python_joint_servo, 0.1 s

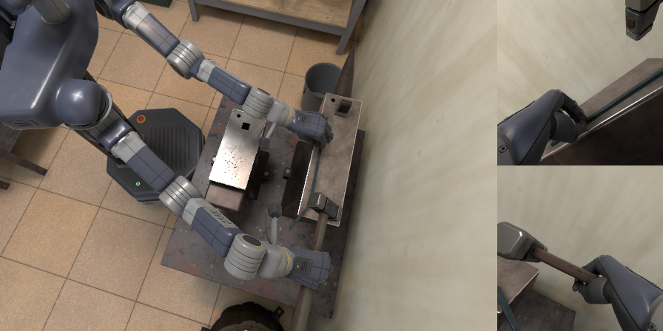R joints 46 75 0 50 29 -76 -17, 617 -603 901, 34 6 -94, 89 -35 30, 0, tips 11 54 119, 22 44 119, 6 45 81, -10 34 67, -23 36 63. L joints -42 80 -9 19 -29 -42 41, 688 -278 845, 46 -16 -87, -82 29 -49, 0, tips 15 -43 122, 21 -53 125, 4 -57 125, -13 -54 122, -28 -53 110. Torso joints 354. Camera 447 -604 1646, 3 32 -95, 100 -8 0
right.servo_j([0.808, 1.303, 0.000, 0.866, 0.506, -1.330, -0.303])
right.gripper.move(0.000)
right.move_thumb(0.011, 0.054, 0.119)
right.move_index(0.022, 0.044, 0.119)
right.move_middle(0.006, 0.045, 0.081)
right.move_ring(-0.010, 0.034, 0.067)
right.move_little(-0.023, 0.036, 0.063)
left.servo_j([-0.741, 1.403, -0.155, 0.332, -0.500, -0.726, 0.718])
left.gripper.move(0.000)
left.move_thumb(0.015, -0.043, 0.122)
left.move_index(0.021, -0.053, 0.125)
left.move_middle(0.004, -0.057, 0.125)
left.move_ring(-0.013, -0.054, 0.122)
left.move_little(-0.028, -0.053, 0.110)
torso.move(0.354)

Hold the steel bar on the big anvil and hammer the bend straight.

right.servo_j([0.790, 1.267, -0.043, 0.874, 0.450, -1.291, -0.299])
right.move_thumb(0.013, 0.054, 0.119)
right.move_index(0.023, 0.046, 0.120)
right.move_middle(0.006, 0.043, 0.073)
right.move_ring(-0.010, 0.037, 0.060)
right.move_little(-0.021, 0.039, 0.059)
left.servo_j([-0.740, 1.398, -0.155, 0.312, -0.498, -0.720, 0.724])
left.move_thumb(0.015, -0.044, 0.122)
left.move_index(0.021, -0.052, 0.124)
left.move_middle(0.004, -0.056, 0.125)
left.move_ring(-0.013, -0.053, 0.121)
